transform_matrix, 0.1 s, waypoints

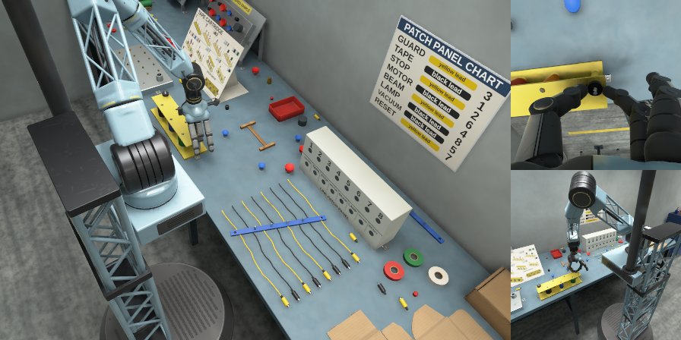R 392 341 108, 0 0 -100, -22 -98 0, 25, tips 0 -27 176, 30 95 176, 0 22 177, -30 95 176. Base. Camera -128 -698 1228, 41 51 -76, 82 -57 6
matrix: 0.977 -0.215 0.004 0.392 -0.215 -0.977 -0.003 0.341 0.005 0.002 -1.000 0.108; gripper: 0.025; thumb: 0.000 -0.027 0.176; index: 0.030 0.095 0.176; middle: 0.000 0.022 0.177; ring: -0.030 0.095 0.176
base: 0.000 0.000 0.000

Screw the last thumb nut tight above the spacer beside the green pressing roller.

matrix: 0.935 0.353 0.004 0.392 0.353 -0.935 -0.006 0.341 0.002 0.007 -1.000 0.112; gripper: 0.035; thumb: 0.000 -0.032 0.176; index: 0.030 0.104 0.171; middle: 0.000 0.028 0.177; ring: -0.030 0.104 0.172
